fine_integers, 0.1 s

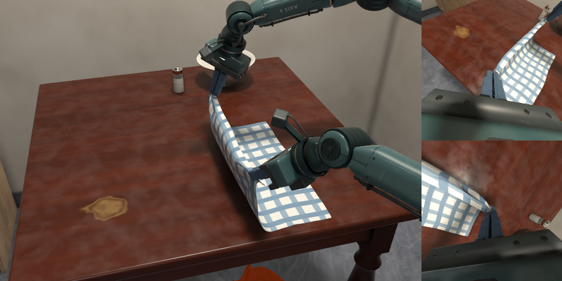R 552 -604 134, 22 -21 -95, 67 -67 30, 3. L 565 -239 139, 43 -64 -64, -85 -52 -5, 2. Camera 806 380 664, -20 -80 -56, -97 24 -1
55154,-60353,13366,26357,10953,1850,252,56456,-23909,13946,22130,-12712,10642,180

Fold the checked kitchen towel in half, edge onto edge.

55500,-60504,12915,26235,10905,1916,417,56864,-23827,13366,22158,-12718,10678,377
